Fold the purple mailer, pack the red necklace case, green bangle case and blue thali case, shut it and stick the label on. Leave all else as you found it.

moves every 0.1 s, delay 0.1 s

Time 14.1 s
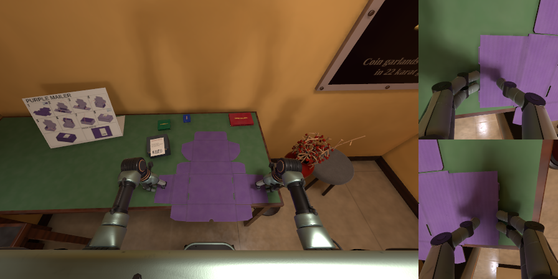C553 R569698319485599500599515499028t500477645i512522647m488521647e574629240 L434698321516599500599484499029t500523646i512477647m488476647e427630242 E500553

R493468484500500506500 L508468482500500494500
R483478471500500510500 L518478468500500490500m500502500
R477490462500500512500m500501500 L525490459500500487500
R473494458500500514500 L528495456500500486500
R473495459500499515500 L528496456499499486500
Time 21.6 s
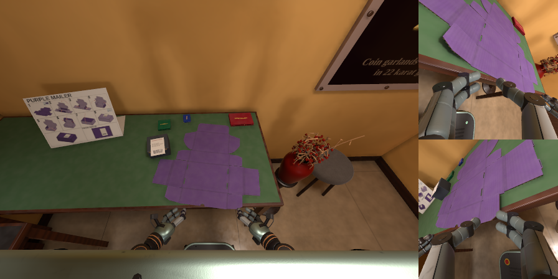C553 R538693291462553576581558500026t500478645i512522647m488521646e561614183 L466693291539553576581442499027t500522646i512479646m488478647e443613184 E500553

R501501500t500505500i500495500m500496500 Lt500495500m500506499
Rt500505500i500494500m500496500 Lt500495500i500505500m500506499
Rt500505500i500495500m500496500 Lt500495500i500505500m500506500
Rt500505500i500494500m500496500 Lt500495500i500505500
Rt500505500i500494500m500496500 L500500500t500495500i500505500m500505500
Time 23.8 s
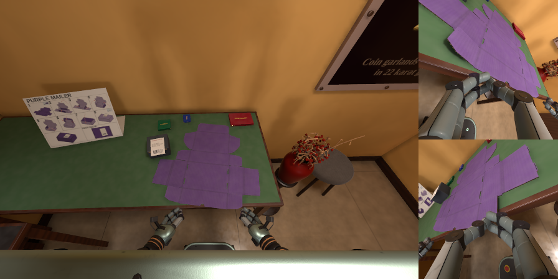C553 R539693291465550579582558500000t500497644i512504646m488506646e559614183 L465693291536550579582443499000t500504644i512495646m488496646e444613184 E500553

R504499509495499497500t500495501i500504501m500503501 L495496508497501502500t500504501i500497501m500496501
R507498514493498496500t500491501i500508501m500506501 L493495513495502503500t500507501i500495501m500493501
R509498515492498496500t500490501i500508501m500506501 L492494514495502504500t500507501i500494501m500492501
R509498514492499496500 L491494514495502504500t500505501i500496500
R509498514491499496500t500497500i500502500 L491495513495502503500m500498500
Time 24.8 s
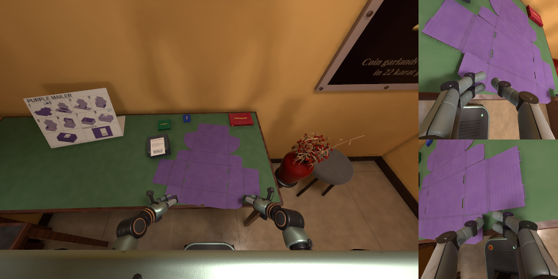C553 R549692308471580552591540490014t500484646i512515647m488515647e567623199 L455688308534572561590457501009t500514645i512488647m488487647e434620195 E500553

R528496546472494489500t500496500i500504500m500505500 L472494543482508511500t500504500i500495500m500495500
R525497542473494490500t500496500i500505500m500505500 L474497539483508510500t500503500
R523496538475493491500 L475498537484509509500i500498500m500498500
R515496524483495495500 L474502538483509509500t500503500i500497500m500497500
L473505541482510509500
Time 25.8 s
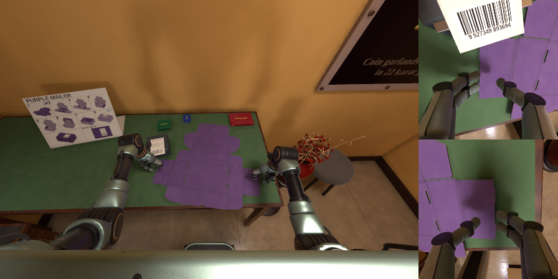C554 R564691329484599502598516487027t500477646i512522647m488522647e571629248 L428691346516599499598484488028t500523645i512478647m488478647e425622268 E500553

hold
hold
hold
hold
R499511499 L500512500
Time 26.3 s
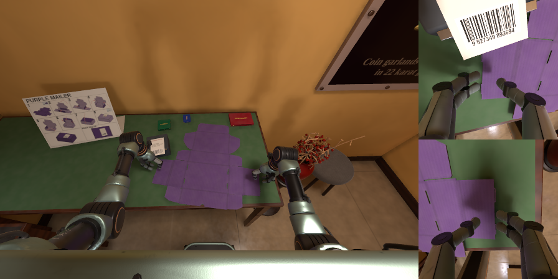C553 R564691329484599502598516487027t500477646i512522647m488522647e571629249 L428691346516599498598484488028t500523646i512478647m488478647e425622269 E500553

R499522499 L501522500
R498520499 L502520498
R498511500 L502511498
R497505499 L503505498
R496501499 L504501499
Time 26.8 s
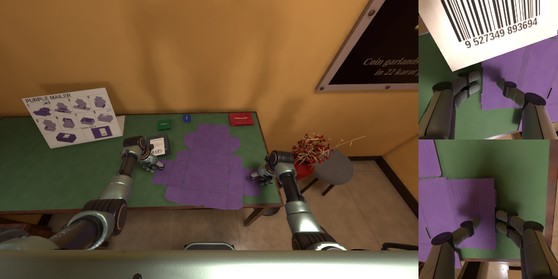C553 R563699330484599502598516488027t500477646i512522647m488522647e569629249 L428699346515599498598485488028t500523646i512478647m488478647e427621271 E500553

R494501499 L506501498
R494501500 L506501498m500501500
hold
R498501499i500499500 L503501498m500502500
R503501498500499500500 L507501496
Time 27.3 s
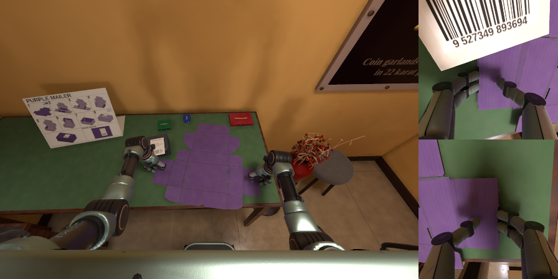C553 R562699330485599502598515487028t500477646i512523647m488523647e568629250 L430699347515599498598485487029t500523646i512477647m488477647e428621271 E500553

R509501498 L512500492500499499500
R515501498500498500500 L516501488500498499500m500502500
R518500497500498501500i500501500m500501500 L519501486500497499500
R521500496500498501500 L521501485i500502500
R521500496500498501500 L521501485499498500500m500502500
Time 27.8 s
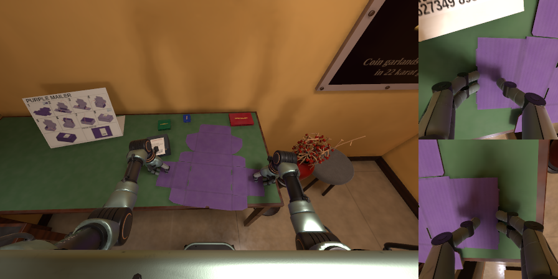C553 R568699329485599502598515490027t500477646i512521647m488521646e572628250 L437699342515599499598485490029t500523646i512477647m488477647e431624266 E500553

R520500497500497500500m500501500 L521501486499497500500m500502500
R518500498 L519501486
R515500498500498500500i500501500 L516501488500498499500
R512500498 L514501489
R507500498 L509500493
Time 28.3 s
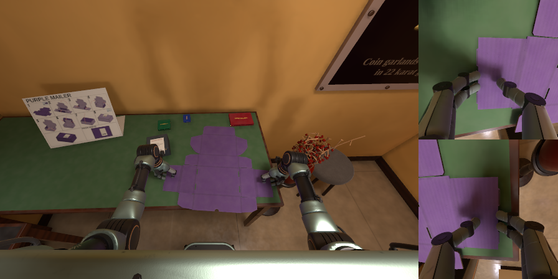C553 R578699328485599501599515494027t500477646i512522646m488522646e580627249 L446699336515599500599485494028t500523646i512478647m488478647e437628258 E500553

Rm500501501
hold
Ri500501501
Rm500501501 L500500498
R502498499 L497498498
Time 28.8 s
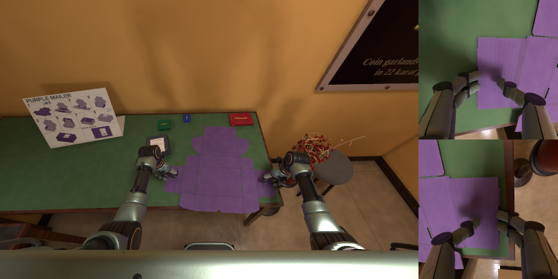C553 R579699328485599501599515494028t500477646i512522646m488522646e581626249 L447699335515599499599485494028t500523646i512478647m488478647e438628257 E500553

R505493498 L495493497m500501500
R501478495500499501500 L496478491500499498500m500499500
R493467490500499503500i500499500 L499466481500499495500i500499500
R481473478500499506500m500499500 L502473465500499491500
R470486468500499509500 L505487452500498488500
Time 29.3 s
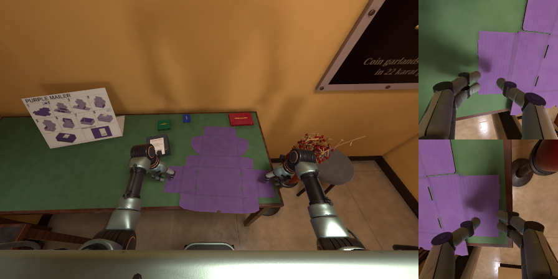C554 R578690325482598501598518495028t500477646i512523647m488523647e584626245 L446689330520598500598480495028t500523646i512479647m488478647e435629251 E500553

R465494464500499511500 L507495445499498487500
R464497464500499511500 L508497445499499486500
R464498465500498511500 L508498446499499486500
R464498465500498511500 L507498450499498487500
R464498465500499511500 L505498469499499492500
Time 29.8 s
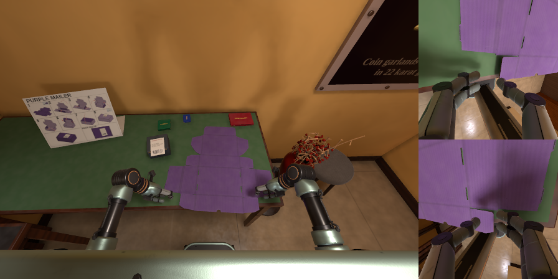C553 R559687307464593501593536498027t500477646i512522647m488522647e583628229 L450687302543590500590457498028t500523646i512478647m488478647e423629226 E500553

R468498468500499510500 L502499490500500497500
R480499480
R493500493500500503500 L500500500
R499500499500500501500
hold
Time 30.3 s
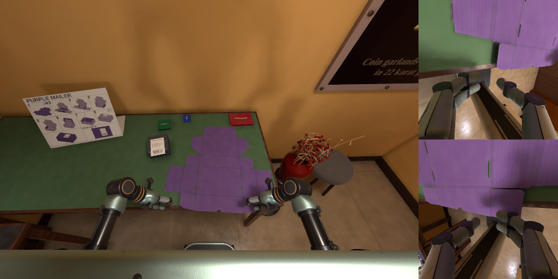C553 R548687296453588501588547499027t500477646i512522647m488522647e579627217 L451687297547588500588453499028t500523646i512478647m488478647e419627218 E500553

R501499499
hold
R500499499
hold
R500499498 L500500498
hold
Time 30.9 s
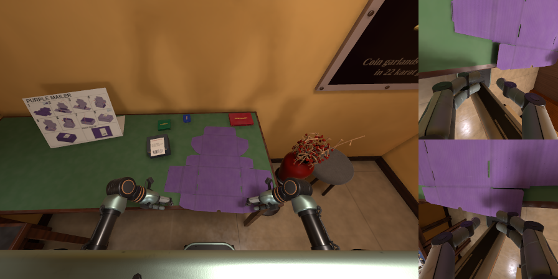C553 R548687296453588500588547499027t500477646i512522647m488522647e579627217 L451687297547588500588453499028t500523646i512478647m488478647e419627218 E500553

hold
hold
B503497498
B512490491
B522482484
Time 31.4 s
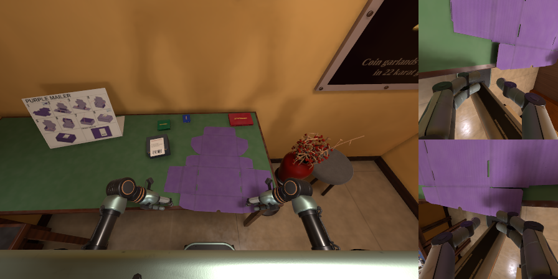C553 R548686296453589501589547499027t500477646i512522647m488522647e579627217 L452687297547588500588453499028t500523646i512478647m488478647e419627218 E500553

B526479482
L504500505 B519484487
hold
hold
hold
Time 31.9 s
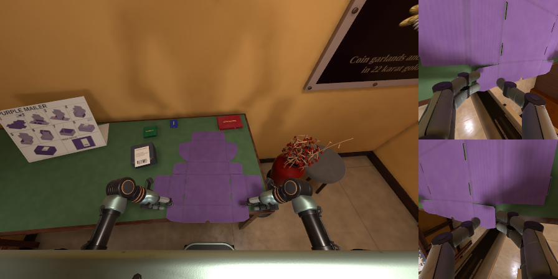C554 R546687294453588500588547499027t500477646i512522647m488522647e576627213 L450687295546589499589454499028t500523646i512478647m488478647e416627214 E500553

hold
hold
hold
hold
hold
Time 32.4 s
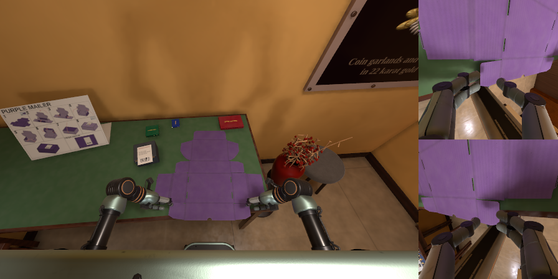C553 R548687296453588500588547499027t500477646i512522647m488522647e579627216 L451687297547588500588453499028t500523646i512478647m488478647e419627217 E500553

hold
hold
R499512498500500503500 L499510498500500495500
R500525499500500505500 L501520499500500492500
R499522500500500504500 L502518500500500494500
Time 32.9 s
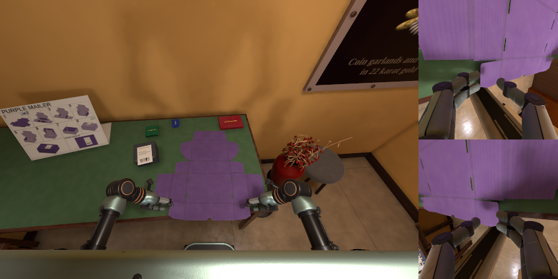C553 R548692296450587500587550499027t500477646i512522647m488522647e579627218 L451691297552585499585448499028t500523646i512478647m488478647e418627219 E500553

R497513500 L503511500
R497505500
L500501499
hold
L500499499
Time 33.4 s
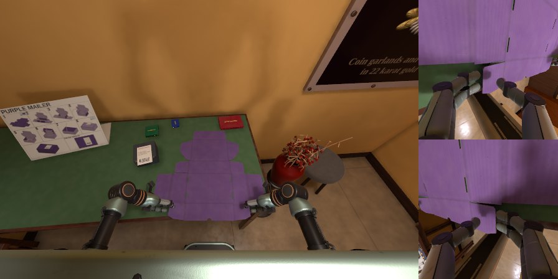C553 R547695296449586500586551499027t500477646i512522647m488522647e577628218 L452694297554584499584446499028t500523646i512478647m488478647e419627219 E500553

hold
hold
R501499499
hold
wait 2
R494500500 L506499499
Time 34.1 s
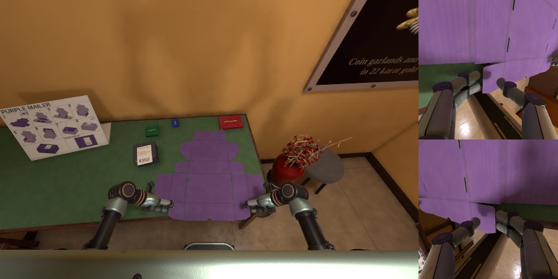C553 R547695296449586500586551499027t500477646i512522647m488522647e578628218 L452694296554584499584446499028t500523646i512478647m488478647e419627219 E500553

R489498500500500501500 L511499499500500499500
R491492499501500504500 L509495499500500497500
R494486499501500508500m500499499 L505490500500500495500
R493482499500500510500i500497499 L507486499500500493500i500503500
R490480499500500510500i500495499m500496499 L510482499500500491500m500503500
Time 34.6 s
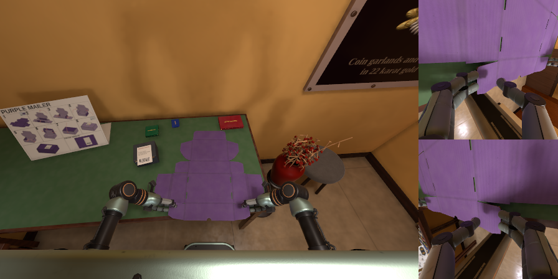C553 R544691296443582501582557500031t500477646i512526648m488526647e578628218 L455691297557582499582443499031t500523646i512475647m488476647e420627219 E500553

R485480499500500510500i500495499m500495499 L515481499500500490500i500504499m500504499
R480481499500500509500i500494499m500495499 L520481499500500491500i500505499m500505499
R475484500m500495499 L525484499500500494500
R472489500 L528488499
R469493500 L530493499i500500501m500500501
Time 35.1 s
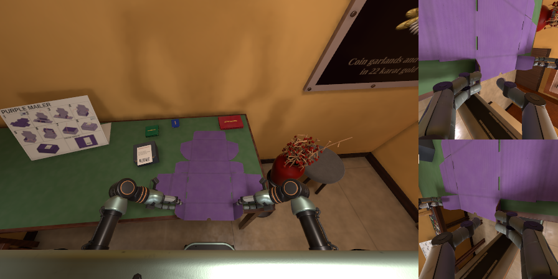C553 R535681296434575501575566500024t500477646i512519645m488519645e578627217 L464681297566575500575434499025t500523646i512481645m488481645e420627218 E500553

R468496499i500501501m500501501 L531497499i500499501m500499501
R470503499i500502501m500502501 L530503499i500499501m500499501
R473511499m500502501 L528510499i500499501m500498501
R476516499i500502500 L524516499
R480519499i500502500 L520519500i500499500
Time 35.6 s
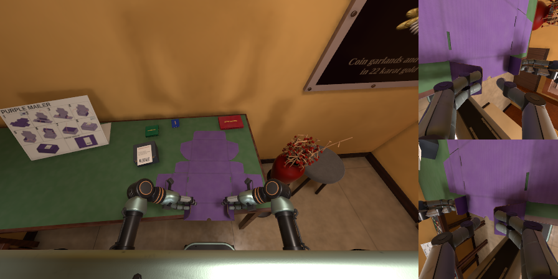C553 R519683296434575501575566500026t500477646i512520646m488521647e559630217 L480683296567574499574433499027t500523646i512480647m488479647e438630218 E500553

R486522500i500502500m500501500 L514522500i500498500m500499500
R493519500500500500500 L507519499
R507498499 L493498499
R521478499m500502500 L479478499
R532477498 L468477499
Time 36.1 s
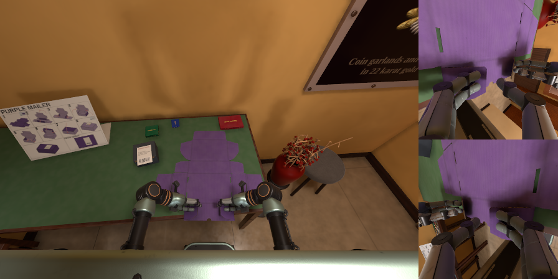C553 R517689296433575501575567500027t500477646i512522646m488521646e554630218 L482688296567574499574433499028t500523646i512478647m488479647e444630218 E500553

R535488498501501500500 L465488498501499500500
R526499496508506499500m500500501 L474499496508493501500
R514505494515512498500m500499500 L486506494515488502500t500499500i500501500
R508507491519515497500 L493507491519486502500
R507507490520515497500 L493507490520485503500
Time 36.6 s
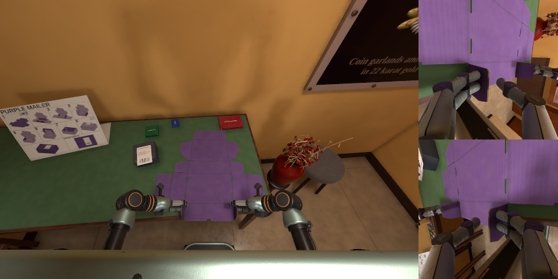C554 R529686295436575519576565500028t500477646i512522646m488522647e569627208 L469686295564574518576435498028t500523645i512478647m488478647e429627209 E500553

R507508491520515497500 L493508492520484503500
R506509493519516497500i500499500 L494508494519484503500m500501500
R506510494519516497500 L493509494519484503500
R506509494519515497500 L493509494519485503500
R506507495516513497500 L494508494516487502500
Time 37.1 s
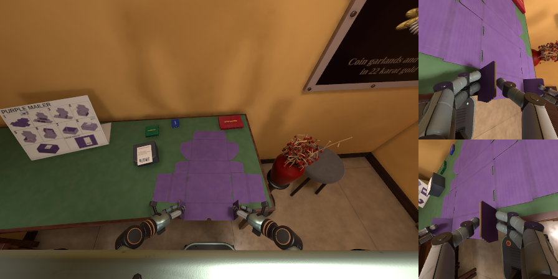C553 R533690292451563560580560501027t500477646i512521646m488522647e563617188 L465690293550563560579439498026t500522645i512479647m488479647e433617189 E500553

R505506496512510498500 L496506495513490502500
R503506497511509498500 L497506497511491502500
R503505497509507498500t500506500i500496500m500495500 L497505498508493502500t500495500i500505500m500505500
L498502499504496501500
Rt500506500i500496500m500495500 Lt500495500i500505500m500506500
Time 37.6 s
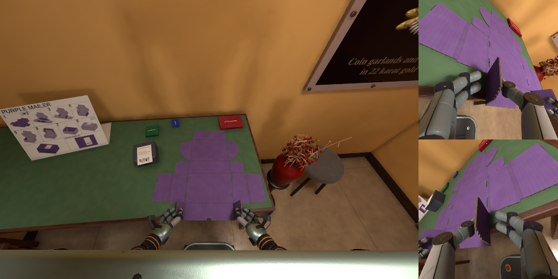C553 R536693291465551579582557500020t500481646i512518646m488519647e556614183 L463693291536550578582442499020t500519646i512482647m488482647e441614184 E500553

Rt500506500i500496500m500495500 Lt500495500i500505500m500506500
R500500501t500506500i500496500m500495500 Lt500495500i500505500m500506500
Rt500506500i500496500m500495500 L500500501t500495500i500505500m500506500
Rt500506500i500496500m500495500 Lt500495500i500506500m500506500
Rt500506500i500496500m500495500 Lt500495500i500506500m500506500
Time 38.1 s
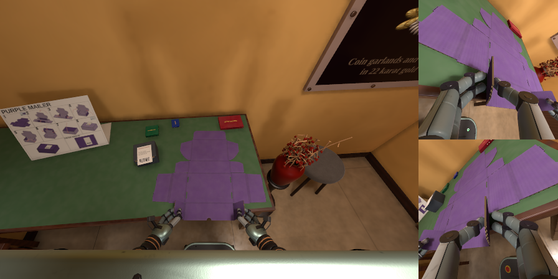C553 R536693291465550579582557500007t500488646i512514646m488513647e556614183 L463693291536550579582442499007t500513646i512488647m488489647e441614184 E500553

Rt500506499i500496500m500495500 Lt500495500i500506500m500506500
Ri500496500m500495500 Lt500499500i500503500m500502500
Rt500501499i500495500m500500499 Lt500490495i500507496m500509495
Rt500511495i500493497m500492496 Lt500479487i500515491m500517490
Rt500522488i500485493m500483492 Lt500471481i500522487m500524486
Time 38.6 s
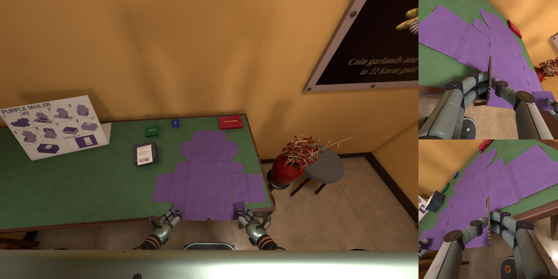C553 R536693291465550579582557500000t500492646i512509647m488509646e556614183 L463693291536550579582442499000t500509645i512494646m488494646e441614184 E500553

Rt500531480i500479488m500476488 Li500521488
Rt500529480i500478488m500477488
Rm500476488
Rt500528481
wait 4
L501499501
R499500501
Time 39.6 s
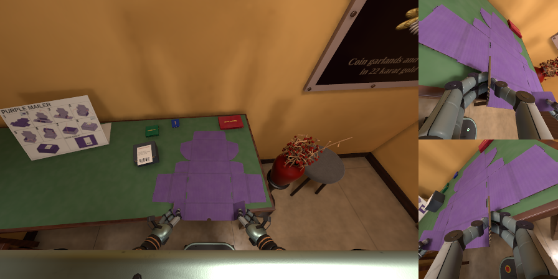C553 R536693291465551579582557500000t500495645i512509646m488508646e556614183 L463693291536550579582442499000t500508644i512494646m488494646e441614184 E500553

hold
L500500501
hold
hold
R499498502496500500500 L501498502496500500500
R499496504492500500500 L501496504492500500500
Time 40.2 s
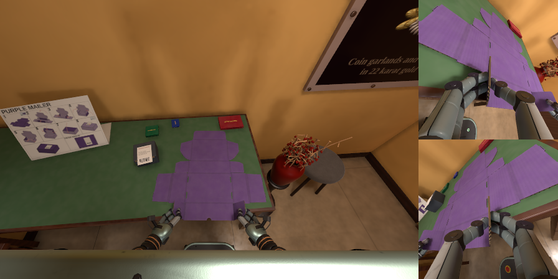C553 R536693291465552578582557498000t500495645i512509646m488508647e555614183 L463693292536552577582443500000t500508644i512494645m488494646e441614184 E500553

R500495505491500501500 L501494505490500500500
R500495506490500501500 L501494506490500499500
R500494507486500500500 L501494507487500499500
R500493509483500500500 L500494509483500500500i500520490m500525486
R500494510481501500500m500475486 L499494510481500500500
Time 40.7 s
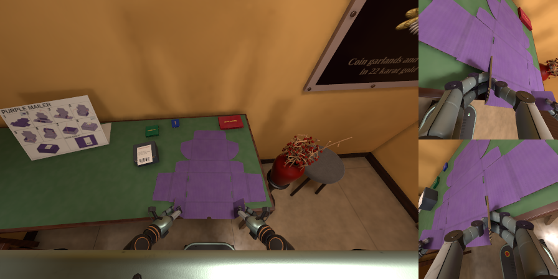C553 R536690294465566566582556488000t500495645i512508646m488509647e555615184 L463690294536566566582444511000t500508644i512495645m488493646e442615185 E500553

R500495511480501500500 L499494511480500500500
R500495512479500500500 L500495512479500500500
R500496513479500500500 L500495512479500500500
R500496513479500500500 L500496512479500500500
R500497513479500501500 L500497513479500500500
